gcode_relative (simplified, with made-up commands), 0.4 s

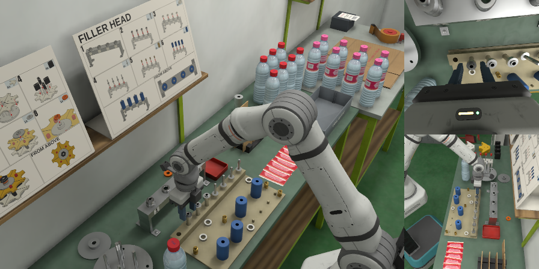R 415 -375 94, 0 0 -100, -79 -62 0, 40. Base. Camera 589 449 1084, -20 -75 -63, -96 27 -1

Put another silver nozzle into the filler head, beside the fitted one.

G91 G1 X0.6 Y0.7 Z-6.8
